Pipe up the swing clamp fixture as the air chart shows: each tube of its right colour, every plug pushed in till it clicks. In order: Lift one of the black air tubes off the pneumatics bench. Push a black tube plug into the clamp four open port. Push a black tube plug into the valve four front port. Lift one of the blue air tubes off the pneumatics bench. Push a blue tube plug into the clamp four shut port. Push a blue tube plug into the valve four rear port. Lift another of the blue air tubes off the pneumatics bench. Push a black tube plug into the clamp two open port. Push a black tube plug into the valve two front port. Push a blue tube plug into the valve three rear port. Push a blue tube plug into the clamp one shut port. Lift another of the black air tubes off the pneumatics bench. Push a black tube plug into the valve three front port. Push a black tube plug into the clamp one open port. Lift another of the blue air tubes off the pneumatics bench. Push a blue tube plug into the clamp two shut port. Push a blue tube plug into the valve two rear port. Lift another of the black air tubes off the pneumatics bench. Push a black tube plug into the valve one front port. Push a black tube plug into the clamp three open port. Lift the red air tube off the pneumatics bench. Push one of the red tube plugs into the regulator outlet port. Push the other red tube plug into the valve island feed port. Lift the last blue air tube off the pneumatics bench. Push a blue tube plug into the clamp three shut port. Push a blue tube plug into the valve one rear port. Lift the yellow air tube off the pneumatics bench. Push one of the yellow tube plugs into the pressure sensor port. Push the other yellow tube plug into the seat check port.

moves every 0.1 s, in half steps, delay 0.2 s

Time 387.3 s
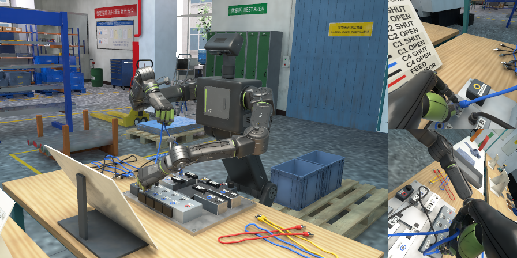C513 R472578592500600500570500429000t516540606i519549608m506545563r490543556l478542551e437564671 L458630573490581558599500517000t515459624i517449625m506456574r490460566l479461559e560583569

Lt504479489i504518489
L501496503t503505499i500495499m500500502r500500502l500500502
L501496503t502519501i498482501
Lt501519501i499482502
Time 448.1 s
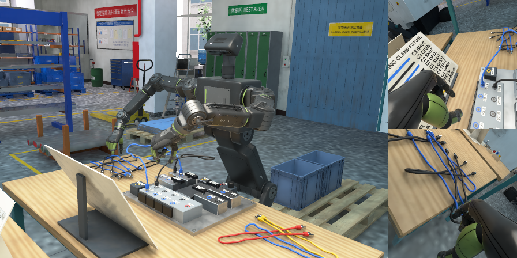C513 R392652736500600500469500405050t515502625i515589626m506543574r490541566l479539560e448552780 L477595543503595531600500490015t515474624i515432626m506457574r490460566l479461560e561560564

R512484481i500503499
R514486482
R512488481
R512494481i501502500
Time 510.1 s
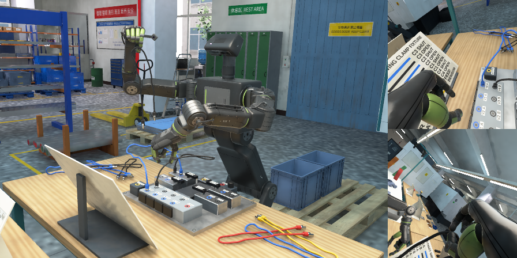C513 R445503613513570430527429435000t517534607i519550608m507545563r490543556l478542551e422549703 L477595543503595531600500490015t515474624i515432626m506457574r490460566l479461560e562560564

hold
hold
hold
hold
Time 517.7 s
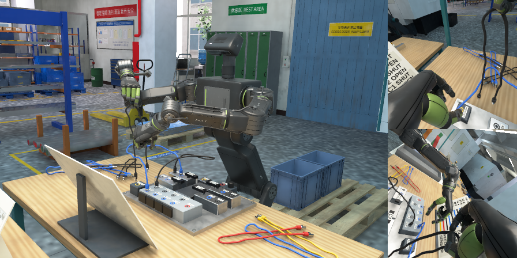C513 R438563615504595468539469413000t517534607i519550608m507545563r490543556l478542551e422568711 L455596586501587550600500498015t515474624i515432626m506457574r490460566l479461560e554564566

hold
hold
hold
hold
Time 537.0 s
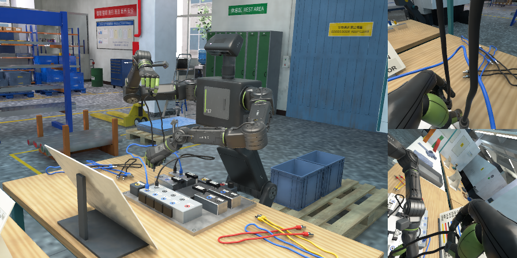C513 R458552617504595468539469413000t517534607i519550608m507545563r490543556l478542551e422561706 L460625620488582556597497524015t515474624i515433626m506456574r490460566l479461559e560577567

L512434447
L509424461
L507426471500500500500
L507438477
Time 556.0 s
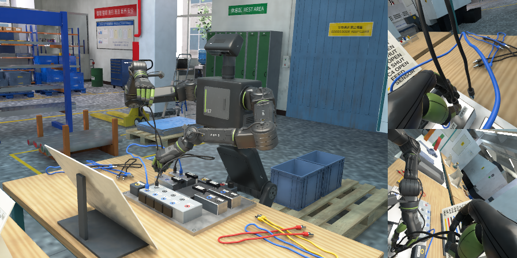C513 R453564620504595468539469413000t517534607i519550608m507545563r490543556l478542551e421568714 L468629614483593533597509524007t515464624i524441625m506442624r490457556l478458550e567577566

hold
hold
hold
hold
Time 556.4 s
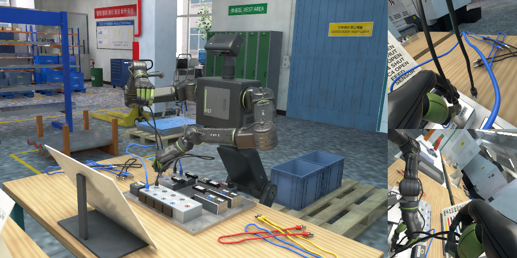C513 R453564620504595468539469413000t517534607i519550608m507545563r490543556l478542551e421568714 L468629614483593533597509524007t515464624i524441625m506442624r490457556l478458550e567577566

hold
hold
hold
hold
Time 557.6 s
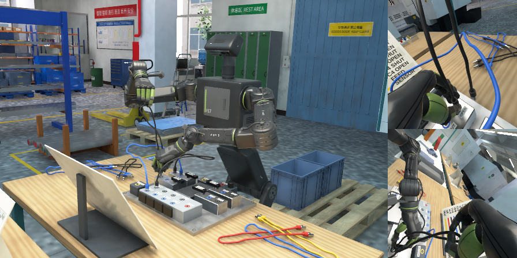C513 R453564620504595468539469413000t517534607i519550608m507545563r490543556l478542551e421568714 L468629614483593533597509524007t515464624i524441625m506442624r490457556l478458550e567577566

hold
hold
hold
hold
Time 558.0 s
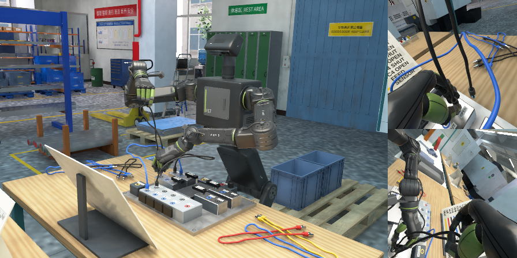C513 R453564620504595468539469413000t517534607i519550608m507545563r490543556l478542551e421568714 L468629614483593533597509524007t515464624i524441625m506442624r490457556l478458550e567577566

hold
hold
hold
hold
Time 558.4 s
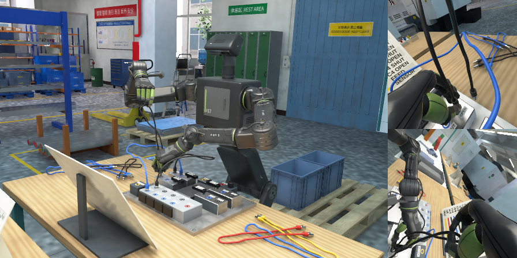C513 R453564620504595468539469413000t517534607i519550608m507545563r490543556l478542551e421568714 L468629614483593533597509524007t515464624i524441625m506442624r490457556l478458550e567577566

Lt501491497i498507497m500504498
hold
hold
Lt501488497i499507498m500504498
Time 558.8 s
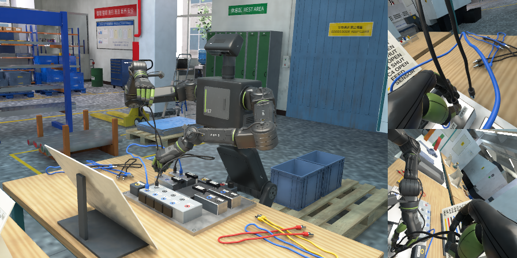C513 R453564620504595468539469413000t517534607i519550608m507545563r490543556l478542551e421568714 L468629614483593533597509524007t515464624i524442625m506442624r490457556l478458550e567577566

Lt501486495i499508497m500505497
Li499509497
Li498509497m500506497
Lt502488496
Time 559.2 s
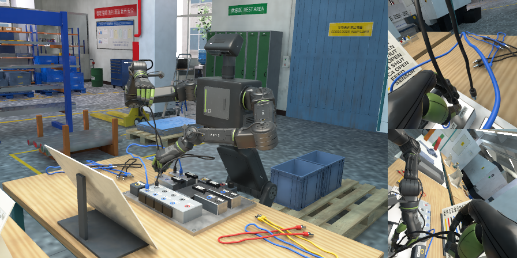C513 R453564620504595468539469413000t517534607i519550608m507545563r490543556l478542551e421568714 L468629614483593533597509524007t514463624i524442625m506442624r490457556l478458550e567577566

hold
hold
hold
Li499507498m499506498
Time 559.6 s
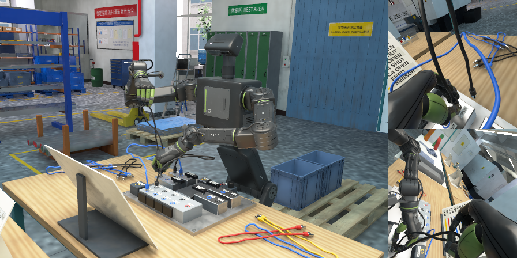C513 R453564620504595468539469413000t517534607i519550608m507545563r490543556l478542551e421568714 L468629614483593533597509524007t514464624i524442625m506442624r490457556l478458550e567577566

hold
Lt503489497
Lt503490497m500505498
Lt502491497m500504498
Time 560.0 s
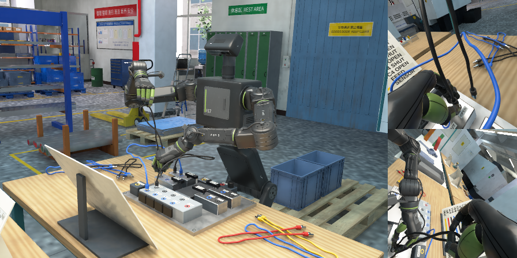C513 R453564620504595468539469413000t517534607i519550608m507545563r490543556l478542551e421568714 L468629614483593533597509524007t514464624i524442625m505442624r490457556l478458550e567577566

Lt502492498i498505498m500503499
Lt502493498m500502499
hold
Lt501494498m501501499
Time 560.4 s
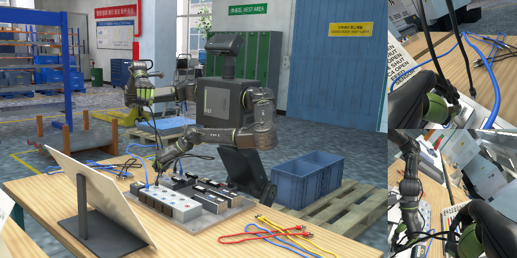C513 R453564620504595468539469413000t517534607i519550608m507545563r490543556l478542551e421568714 L468629614483593533597509524007t515465624i524442625m505443624r490457556l478458550e567577566

Lt501493498l500500501
hold
Lt502490497m500503499
Li499506498
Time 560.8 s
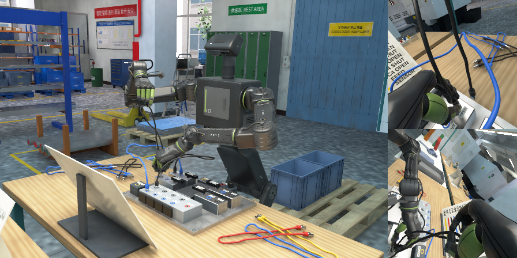C513 R453564620504595468539469413000t517534607i519550608m507545563r490543556l478542551e421568714 L468629614483593533597509524008t515465624i523442625m506442624r490457556l478458551e567577566

L502498501498500499500
L499498502491500495500t502490497l501500500
L497498503488500491500
L497500501491500495500
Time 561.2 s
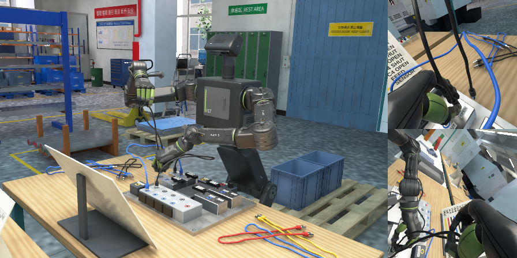C513 R453564620504595468539469413000t517534607i519550608m507545563r490543556l478542551e421568714 L468629614484593532597509524008t515465624i523442625m506442624r490456556l478458551e566577566

L500504500
L502508501
L504508501
L504508501
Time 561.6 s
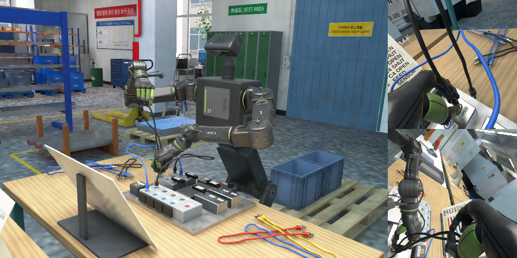C513 R452564620504595468539469413000t517534607i519550608m507545563r490543556l478542551e421568714 L468630614487595527597507523007t515465624i523442625m506442624r490456556l478458551e563577566

L504510501
hold
R502498501 L502504501
hold
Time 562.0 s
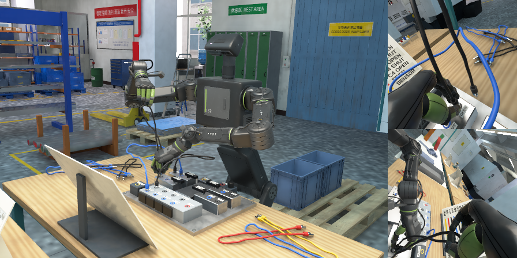C513 R453564620504595468539469413000t517534607i519550608m507545563r490543556l478542551e421568714 L468631614487595527597507523007t516465624i523442625m506442624r490456556l478458551e564578566

hold
hold
hold
hold
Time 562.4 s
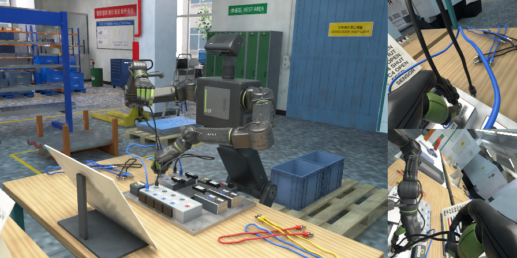C513 R453564620504595468539469413000t517534607i519550608m507545563r490543556l478542551e421568714 L468631614487595527597507523007t516465624i523442625m506442624r490456556l478458551e564578566

hold
hold
hold
hold
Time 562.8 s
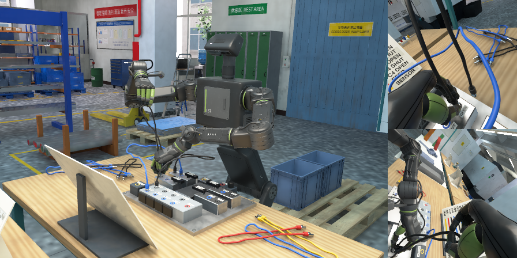C513 R453564620504595468539469413000t517534607i519550608m507545563r490543556l478542551e421568714 L468631614487595527597507523007t516465624i523442625m506442624r490456556l478458551e563578566

hold
hold
hold
hold
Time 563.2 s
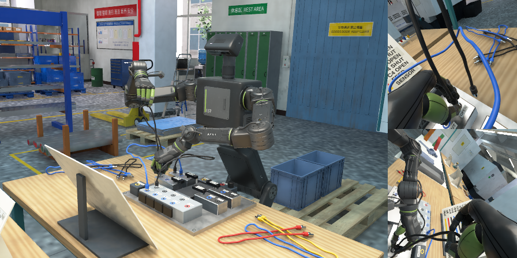C513 R453564620504595468539469413000t517534607i519550608m507545563r490543556l478542551e421568714 L468631614487595527597507523007t516465624i523442625m506442624r490456556l478458551e563578566

Lt500490497i499505498
hold
L504500501
L504494501m499504498
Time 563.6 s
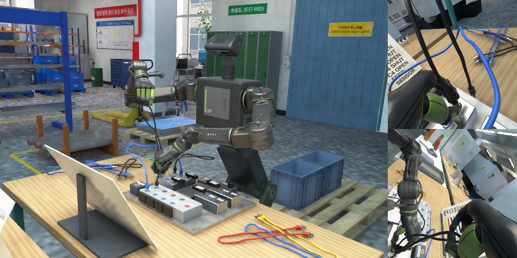C513 R453564620504595468539469413000t517534607i519550608m507545563r490543556l478542551e421568714 L468631614487595527597507523007t515464624i523442625m506442624r490456556l478458551e563578566

L504492501t501489497m499505498
L504494500t501493498i500504499m500503499
L504498500
L504500501
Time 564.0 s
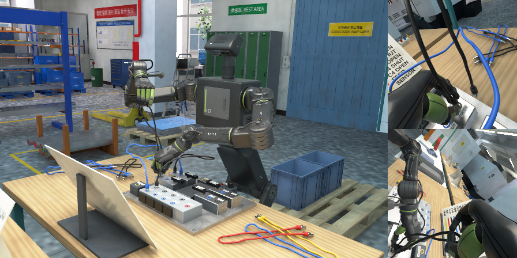C513 R453564620504595468539469413000t517534607i519550608m507545563r490543556l478542551e421568714 L468631614487595527597507523007t515464624i524442625m506442624r490456556l478458551e564577566

L504502501t501494499i499504499
L502504501t501495499i499503499m500502499r500501501
L502504501
L502504501t500496499m500501500r500501502l500501501
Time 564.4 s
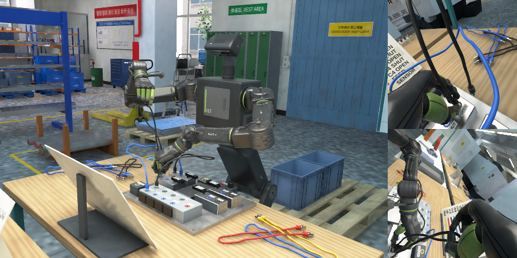C513 R453564620504595468539469413000t517534607i519550608m507545563r490543556l478542551e421568714 L468631614487595527597507523008t515465624i524442625m506442624r490457556l478458551e564578566

L502504501t500497499i499502500r500501502l500501502
Lr500501502l501501503
Lr500501502
Lt500497499m500499500
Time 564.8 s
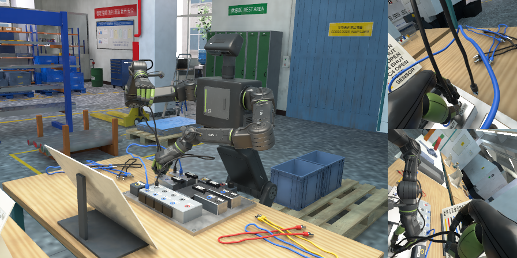C513 R453564620504595468539469413000t517534607i519550608m507545563r490543556l478542551e421568714 L468632613487595527597507523008t515465624i524442626m506442625r490458558l478459553e564578566

Lt500498499i500501499r500500502l500501501
Lr500500502l500501502
Li500502499m500501500r500500502
Lt501494499i499504499m500503499r499500500
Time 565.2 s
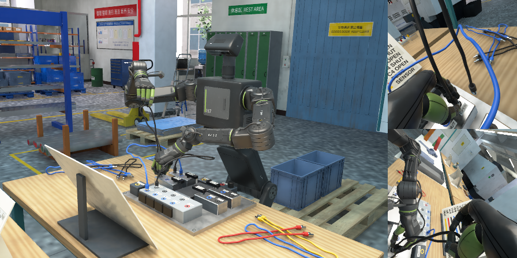C513 R453564620504595468539469413000t517534607i519550608m507545563r490543556l478542551e421568714 L468632613487595527597507523009t515465624i524441626m506441625r490459560l479460555e564578566

Lt501488497i498507498m500505498r499500499l500499499
Lt502479492i498511496m499509496r500499498l500499498
Lt503474489i497514495m499511495r500499497
L502500501t503478491i498512495m499509495l501499498
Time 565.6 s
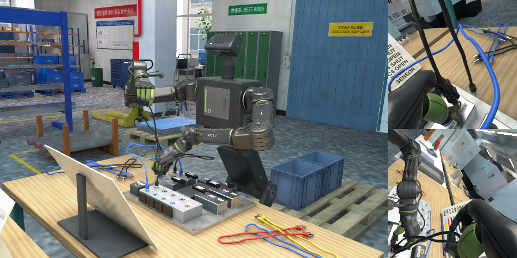C513 R453564620504595468539469413000t517534607i519550608m507545563r490543556l478542551e421568714 L468632614487595527597507523007t515464624i524442625m506442624r490459561l478460555e564578566

L502502501t502483494i498511496m500507497r500499497l501499498
L502504501t503484494l500499498
L502506501t503481493i497512496m500507497r500499498l500500498
Lt503479491i496513495m500508496
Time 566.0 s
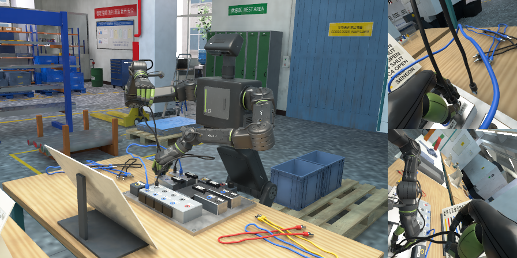C513 R453564620504595468539469413000t517534607i519550608m507545563r490543556l478542551e421568714 L468632614487595527597507523005t515462624i525442625m505443624r490457557l479459553e564578566

Lt503477490i496514494m500509496l500500499
Lt503478491m500508496
Lt503479491
hold
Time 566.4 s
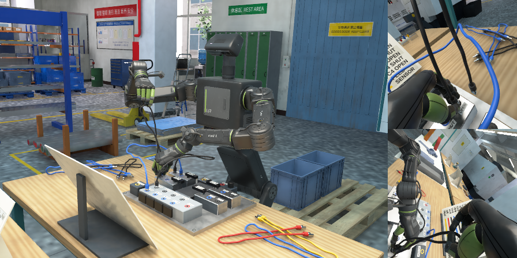C513 R453564620504595468539469413000t517534607i519550608m507545563r490543556l478542551e421568714 L468633613487595527597507523004t515462624i524442626m506444624r490457556l478459551e564579566

L502504501
L502506501
hold
L501506503
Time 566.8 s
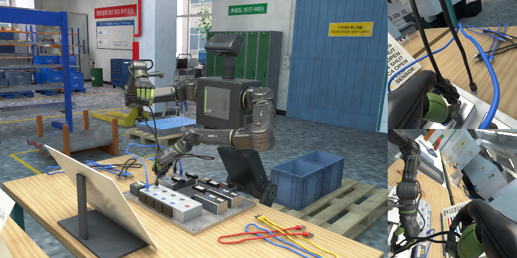C513 R453564620504595468539469413000t517534607i519550608m507545563r490543556l478542551e421568714 L468633613487595527597507523005t515462623i524442625m506444624r490457556l478458551e564579567

L501508503
L502508501
Lt502478491i497515494
hold
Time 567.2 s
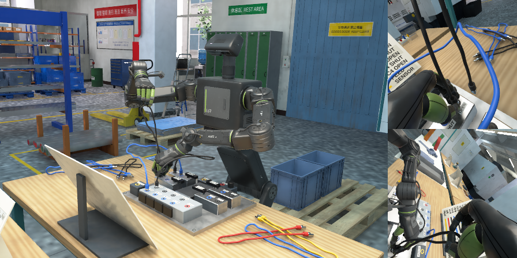C513 R453564620504595468539469413000t517534607i519550608m507545563r490543556l478542551e421568714 L468634614487595527597507523004t516462623i524442625m506444623r490457556l478458551e564579567

hold
hold
L502504501
L502500501t501483494i497512496m500506498
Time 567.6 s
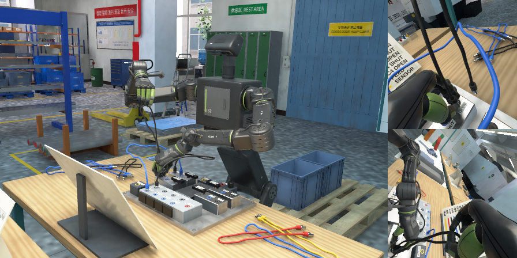C513 R453564620504595468539469413000t517534607i519550608m507545563r490543556l478542551e421568714 L468634614487595527597507523004t516462623i524442625m506444623r490457556l478458551e564579567

Lt500494498i499504499m500502499
Lt500501500i500499500m500499500
Lt500503500i500497500m500497500
Lt500503500i500496500m500496500
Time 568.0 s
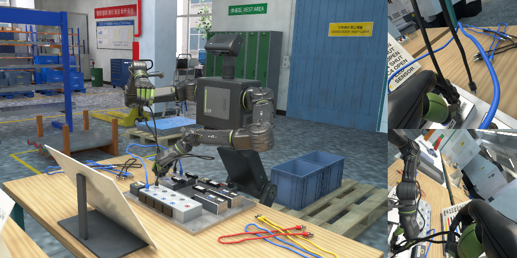C513 R453564620504595468539469413000t517534607i519550608m507545563r490543556l478542551e421568714 L468634613487595527597507523007t515463624i524441626m506443624r490457556l478458551e564579567

hold
hold
Lt500502500r500502503l501501504
Lt500503500m500499501r500501503l500501503
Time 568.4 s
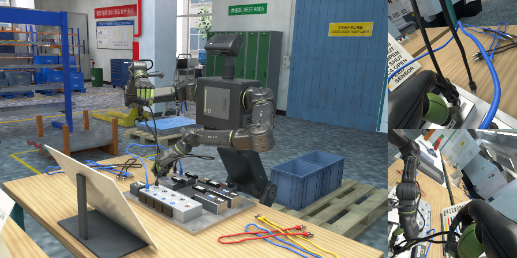C513 R453564620504595468539469413000t517534607i519550608m507545563r490543556l478542551e421568714 L468634613487595527597507523013t515466624i524437626m506439624r490457556l478458551e564579567

L502490501m501498501r500502507l501502506
L502484501r500500504l500500503
L502482501r500500504l500500503
L502486501t500501501r500500502l500500502
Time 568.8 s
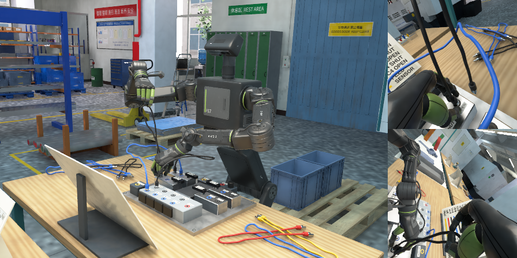C513 R453564620504595468539469413000t517534607i519550608m507545563r490543556l478542551e421568714 L468632613487595527597507523017t515469624i524437626m506438625r490459562l478460557e564579566

L502490501r500500502
hold
Lr500501501l501500501
Lt500494500i499507500m500504501r500501501l501501501
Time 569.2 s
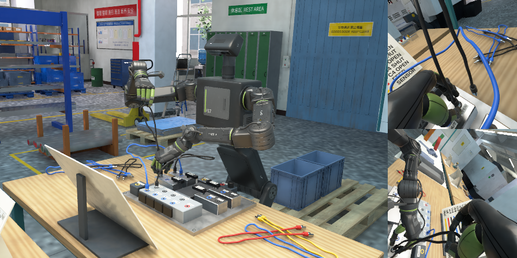C513 R453564620504595468539469413000t517534607i519550608m507545563r490543556l478542551e421568714 L469631614487595527597507523018t515470625i524437626m507437625r490459565l478460559e564578566

Lr500501501
Lt500494499i500507499m500505500
Lt500494500i500502499m500506500
Lt501490497i499507498m499505498
Lt503474488i497515494m499512493r500500498l500499498
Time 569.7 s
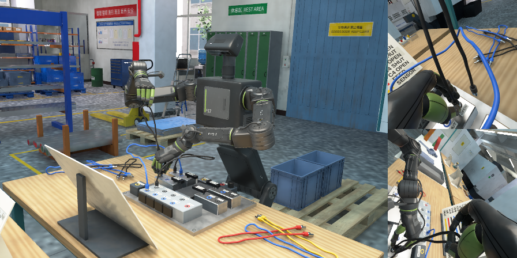C513 R453564620504595468539469413000t517534607i519550608m507545563r490543556l478542551e421568714 L468631613487595527597507523008t515465625i524442626m507442626r490460566l479461560e564578566

Lt504467483i496519492m499515491r500500497l501500497
Lt504469485r500500497l501500497
Li495519492m498516491r500500497l501500497
Lr500500497
Lm498517491r500500497l500500498
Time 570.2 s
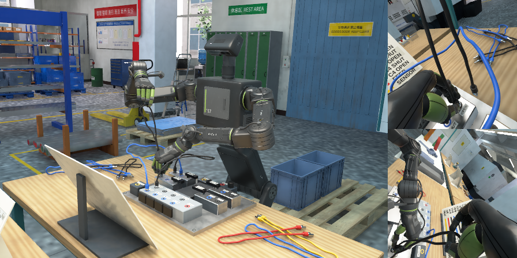C513 R453564620504595468539469413000t517534607i519550608m507545563r490543556l478542551e421568714 L468631613487595527597507523005t514462624i526443626m507442626r490460563l480461556e564578566

Lt506472486i495513494r500500497l500500498
Lt507468483i495512494m502519490l500500498
Lt507473486i496511495m504515492r500499498l500499498
Lt508469484i497513494m504517491
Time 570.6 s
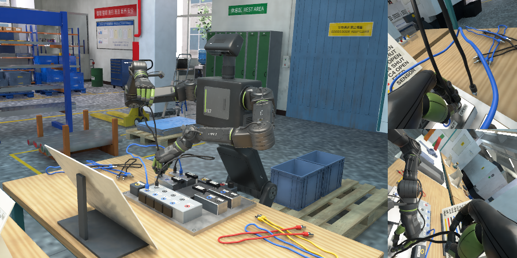C513 R453564620504595468539469413000t517534607i519550608m507545563r490543556l478542551e421568714 L469631614487595527597507523000t511459623i524450624m501443625r491460559l479461554e564578566

Lt510466480i496515492m501523488r499499498l500499499
Lt510462477i494515492m496527486r499499499l500499499
Li495511494
Lm496528485r500498499l500499499
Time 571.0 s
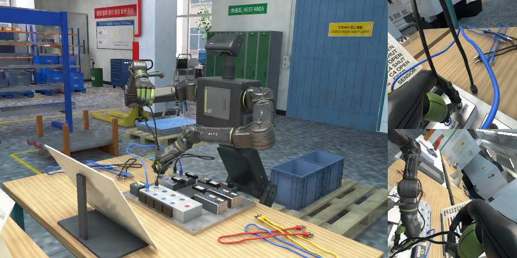C513 R453564620504595468539469413000t517534607i519550608m507545563r490543556l478542551e421568714 L469631613487596526597507523000t508457622i524456621m510437627r490459557l479460552e564578566

Li497509495m497528485
hold
hold
hold
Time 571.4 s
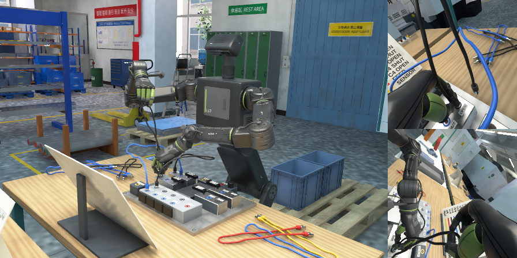C513 R453564620504595468539469413000t517534607i519550608m507545563r490543556l478542551e421568714 L469630614487596527597506523000t505456621i521459620m506438627r490457556l478458551e564577566

hold
Lt515473483i499505498
hold
hold
